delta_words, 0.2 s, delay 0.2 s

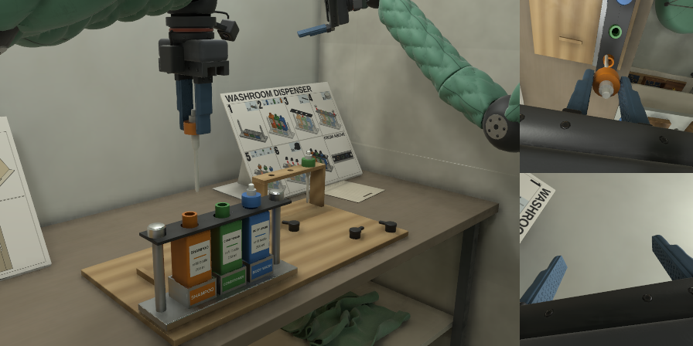R 99 -24 1392, -96 25 -9, -19 -88 -43, 110. L -95 145 768, 0 100 0, 66 0 -75, 32. Base. Camera 444, 0 28 96, 100 0 0

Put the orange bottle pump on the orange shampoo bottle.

R down 1 away 1 tipaway 0 L left 11 down 21 near 24 ccw 11 close 32 B500500500
